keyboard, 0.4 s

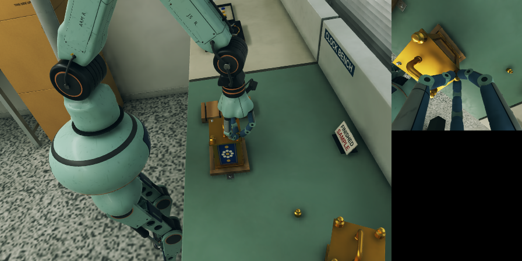R 22 603 635, -1 100 0, 34 0 -94, 7, tips 0 -12 146, 12 3 146, -9 6 145. Base. Camera 755, -11 66 74, 99 17 0

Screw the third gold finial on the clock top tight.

> z15 thumb 0 -21 7 index 25 11 10 middle -19 15 9
